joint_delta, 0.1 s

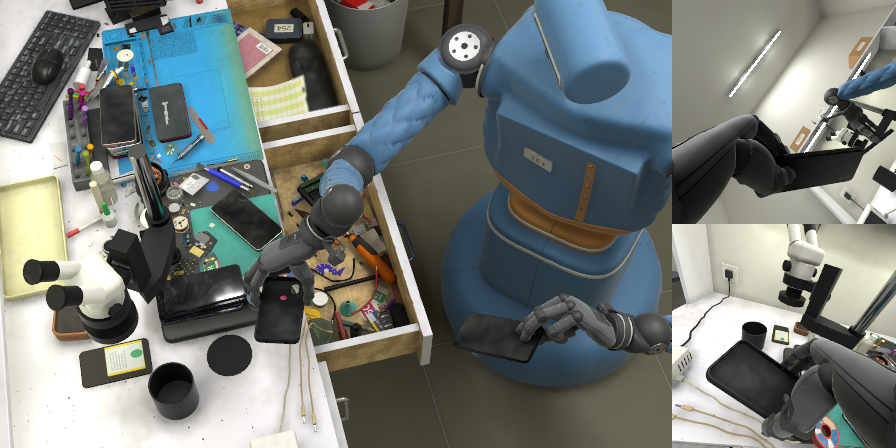R joints 87 19 -27 84 7 -114 77, 755 -291 135, 31 16 -94, 47 -88 0, 72, tips 17 3 123, 28 92 125, 6 92 125, -14 43 56. L joints 61 51 -39 120 58 1 -10, 634 116 199, 76 -61 -21, 6 39 -92, 3, tips 17 -36 123, 24 -55 125, 6 -56 124, -14 -43 56. Torso joints 122. Camera 1419 277 1709, -45 -30 -84, -52 85 -3

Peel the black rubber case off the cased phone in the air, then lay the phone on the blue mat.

R537537456528561481542485t504538495i498478499m499482498r500500500 L487489548527544467451497t506469485i498520491m500515491r500500500 T476
